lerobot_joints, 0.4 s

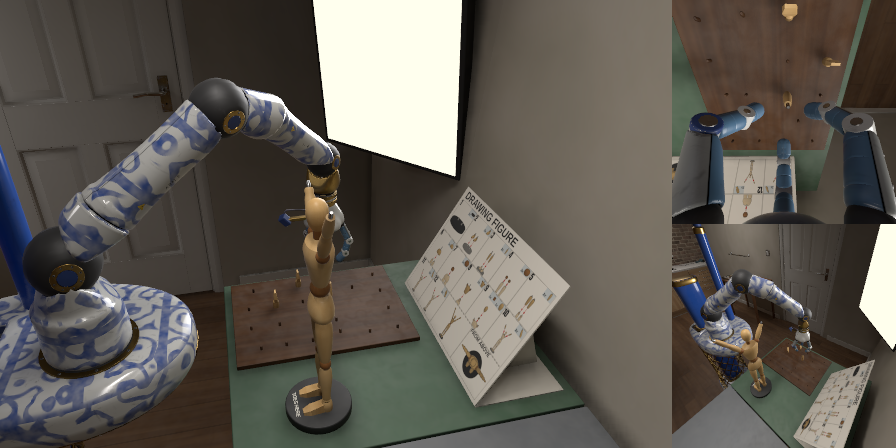R joints -17 49 21 84 -20 50 -16, 521 276 139, -1 1 -100, 49 87 0, 53, tips 0 -34 147, 30 17 146, -30 17 147. Torso joints 588. Base. Camera 334 -772 828, 18 85 -49, 98 -21 -2
{"j1.pos": -16.7, "j2.pos": 49.4, "j3.pos": 21.3, "j4.pos": 84.4, "j5.pos": -20.0, "j6.pos": 50.2, "j7.pos": -16.4, "grip.pos": 37, "thumb_x.pos": 0.0, "thumb_y.pos": -34.4, "thumb_z.pos": 146.5, "index_x.pos": 29.9, "index_y.pos": 17.2, "index_z.pos": 146.3, "middle_x.pos": -29.7, "middle_y.pos": 16.7, "middle_z.pos": 146.8, "t1.pos": 587.9, "forward.pos": 0.0, "left.pos": 0.0, "turn_left.pos": 0.0}

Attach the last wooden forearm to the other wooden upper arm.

{"j1.pos": -18.7, "j2.pos": 54.8, "j3.pos": 19.6, "j4.pos": 81.3, "j5.pos": -21.4, "j6.pos": 47.7, "j7.pos": -15.3, "grip.pos": 37, "thumb_x.pos": 0.0, "thumb_y.pos": -34.4, "thumb_z.pos": 146.5, "index_x.pos": 29.6, "index_y.pos": 16.6, "index_z.pos": 146.2, "middle_x.pos": -29.2, "middle_y.pos": 16.6, "middle_z.pos": 146.1, "t1.pos": 587.9, "forward.pos": 0.0, "left.pos": -0.1, "turn_left.pos": 0.0}
